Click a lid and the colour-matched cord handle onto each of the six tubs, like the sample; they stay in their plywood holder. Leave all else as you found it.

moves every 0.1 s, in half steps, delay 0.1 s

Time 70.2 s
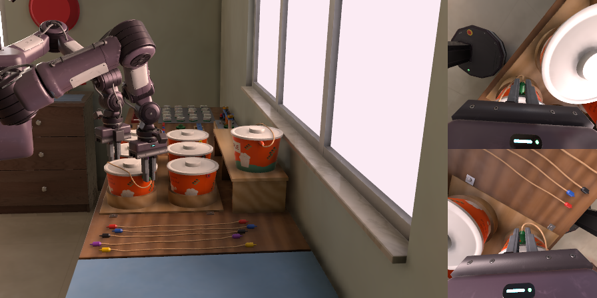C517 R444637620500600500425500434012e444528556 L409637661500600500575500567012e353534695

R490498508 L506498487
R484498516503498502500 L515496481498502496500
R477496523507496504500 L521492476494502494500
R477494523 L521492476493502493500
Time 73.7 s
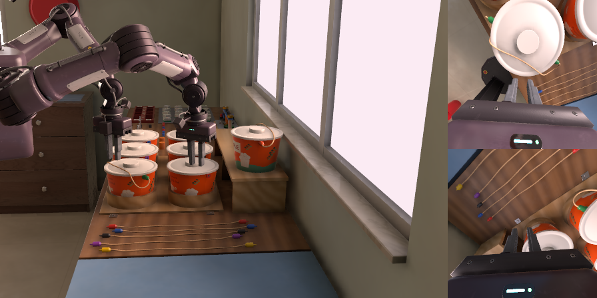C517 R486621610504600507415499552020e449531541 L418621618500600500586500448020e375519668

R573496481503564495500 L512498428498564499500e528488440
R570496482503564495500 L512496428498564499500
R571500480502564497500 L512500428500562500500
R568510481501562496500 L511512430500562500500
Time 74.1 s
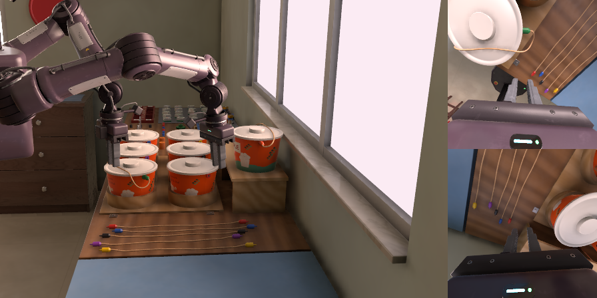C517 R500620606509599507445500583020e450534543 L421620604500600500556500417020e379516657

R560538482501554496500 L511538440498554499500
R547564488501544496500 L508566455498542499500
R526582493499524497500 L502584475498524499500
R506590499 L500590493499508497500
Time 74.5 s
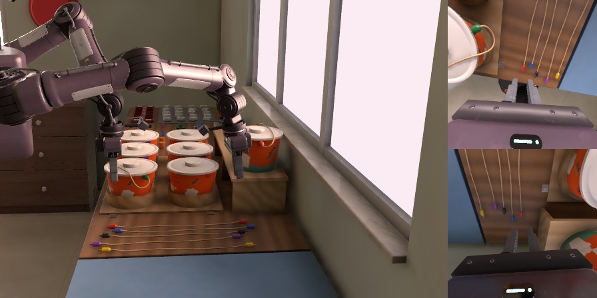C517 R514629602513599502484500599020e451544550 L424629590500600500518500402020e386520644

R496590502501500498500 L498590499e535582502
R494584501e498568518 L497586501e534600518
R496568499 L496568502500500500500e524588514
R495548497 L496546502e513560509
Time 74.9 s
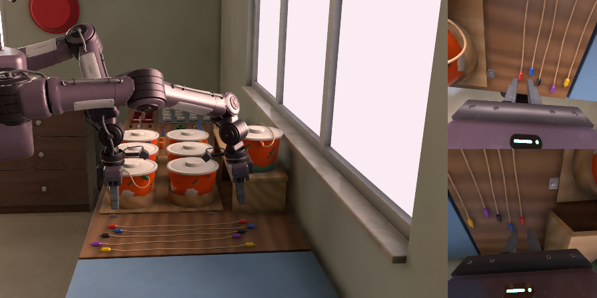C517 R516651602513599502487499599020e452559554 L424651589500600500514500401020e394541644

R496520499 L496522499e506532506
R494502498
L497498501
hold
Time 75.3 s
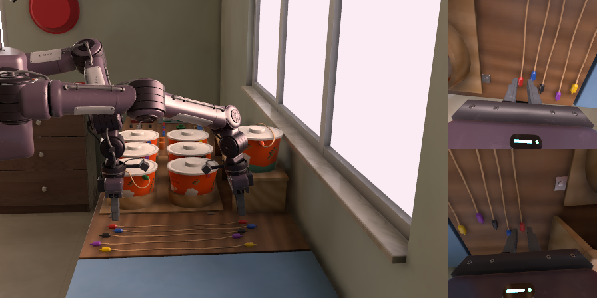C517 R516655602514599502487499599020e451561554 L424656589500600500514500401020e395545644

hold
hold
R493498500 L496498502
R492496502 L496498502
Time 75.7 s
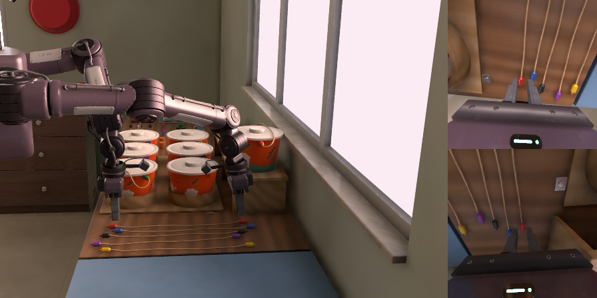C517 R516655602514599503487499599020e451561554 L424656589501600500514500401020e395545644

hold
hold
hold
R497514498498502499500 L494516501500502500500e503524507
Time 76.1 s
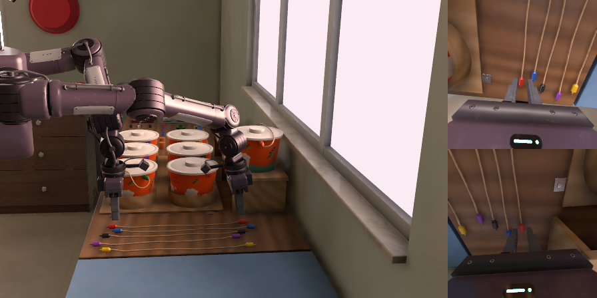C517 R515655602514599503487499599020e451561554 L424655590501600500514500401020e395545645

R497528498 L491530503e504542508
R496534499 L492534504500502500500e504538505
R497530498 L498530503e503536499
R495518497 L497520501e501532506
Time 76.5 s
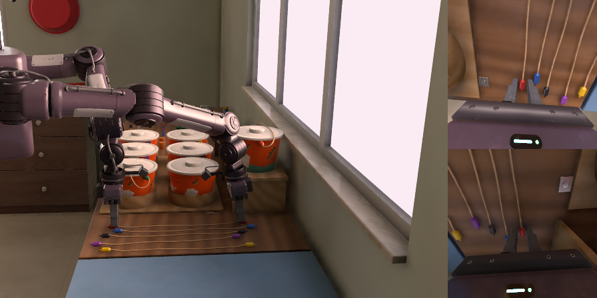C517 R516662602514599502487500599020e450566557 L423663590500600500513500401020e396553646

R495506497 L497508501500500500500e500524507
hold
hold
R494498498
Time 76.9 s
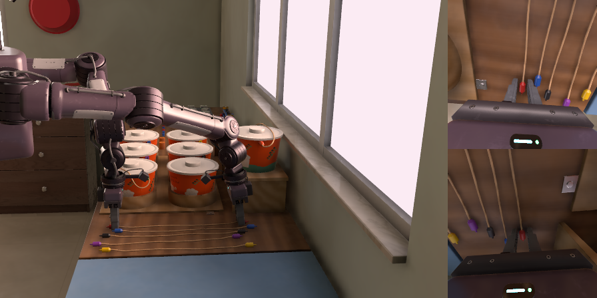C517 R516663602514599502487500599020e450566558 L423664590500600500513500401020e396556647

R494498498500500500488 L498500499500500500488
hold
hold
R496498499
hold
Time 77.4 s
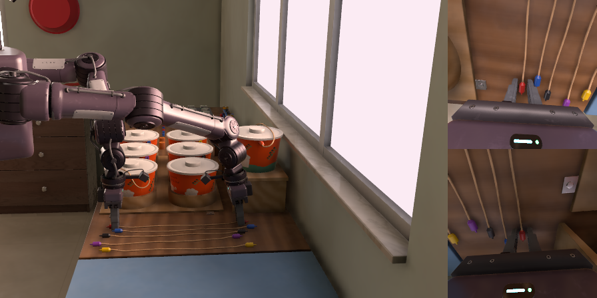C517 R516663602514599502487500599017e450567558 L423664590500600500513500401012e396556647

hold
L497498501
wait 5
R494498498
hold
hold
R491478496 L499480502
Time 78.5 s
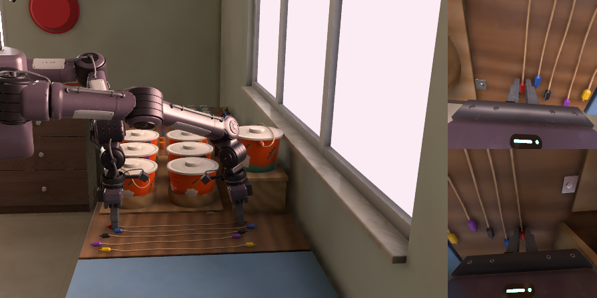C517 R516664602514599502487500599012e450567558 L423664590500600500513500401012e396556647

R488456497500498500500 L502458504500498500500
R487432498500490500500 L507432512500490500500
R481414499497482501500 L509414523500482500500
R482402502500474500500 L510402535500474500500
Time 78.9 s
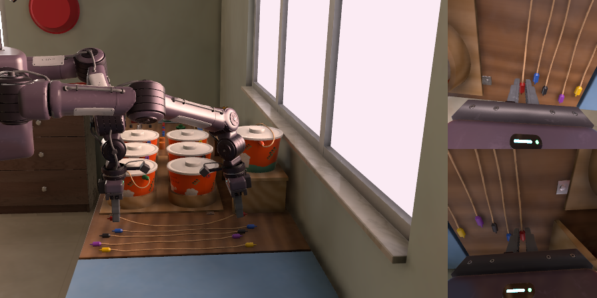C517 R514655602514599502484500599012e452560552 L425655591500600500516500401012e395551649

R481398507500468500500e500438478 L508398542500468500500e477446538
R479396506500466500500e494436487 L509398544500464500500e471428533
R481396504499464502500 L509398544500464500500e465418520
R481396504500462500500 L509396544500464500500e460418517
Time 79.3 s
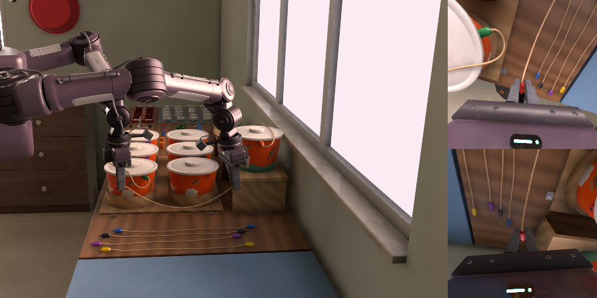C517 R511633603514599505462500592012e452546545 L427633599501600500539500408012e389538658

R479398506500460500500 L509400547499460502500e458424513
R478410507500452500500 L512410558499452502500e459442518
R474426509500442500500 L516426570500442500500e459454518
R473450511499436502500 L518450577500436500500e465470520
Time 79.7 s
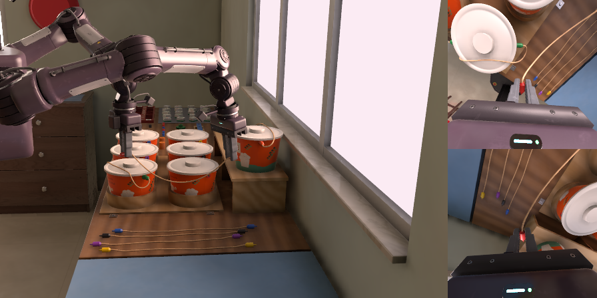C517 R507611604511599510434500575012e450534542 L430612610500600499566499425012e380521663

R473470511500434500500 L519470580500434500500e473480518
R473488511500434500500 L516490580500434500500e481494521
R473500508500434500500 L516502580500434500500
R473508508500434500500 L513510581502434501500
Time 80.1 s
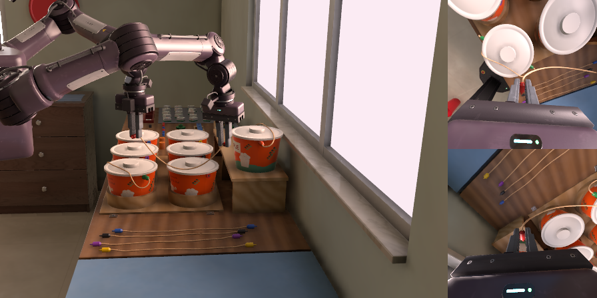C517 R502604606505599513406500534012e448528541 L435604628500600499594499466012e372516668

R472510510500432500500 L516510580503432499500e493508517
R472512510500434500500 L514512579501434498500e494504513
R472510510500434500500 L514510579500434500500e497516519
R473510508500434500500 L514512579500434500500e503528521
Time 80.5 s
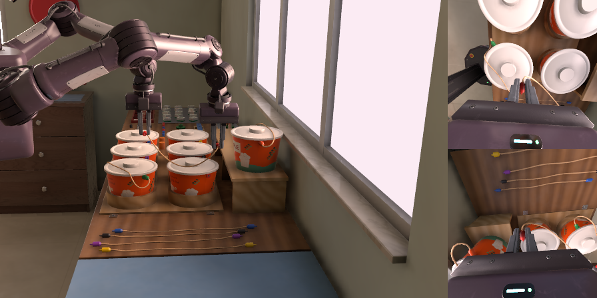C517 R496607608497599514401500484012e447527542 L439607645500600500599500517012e370518673

R474510507501436498500e499506523 L516512578500436500500e503526517
R478508504501448498500e501508520 L511510563500448500500
R484506502500462500500 L507506543501462498500
R490502501500480500500 L502502523501480498500
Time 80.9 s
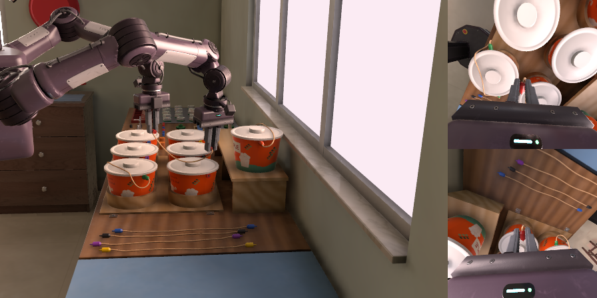C517 R492609610492599512419500441012e446526545 L442609662500600499580500559012e370523677

R494500498500494500500
R497498498
hold
hold
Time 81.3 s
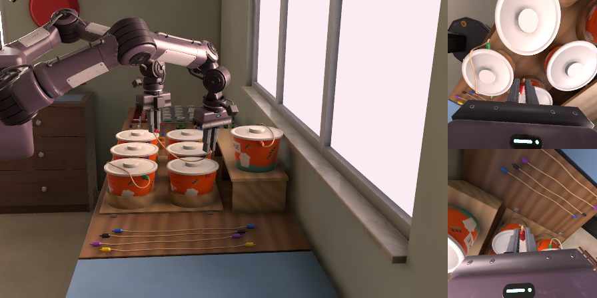C517 R491609610490599511425500434012e446526546 L443610665501600500575499566012e370524678

hold
L497498498
R498500499
hold
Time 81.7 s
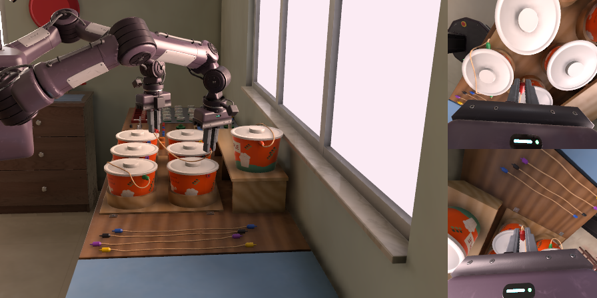C517 R491610610490599511425500434012e446526546 L443610665501600500575499566012e370524678

hold
hold
hold
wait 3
R495514504 L502516497
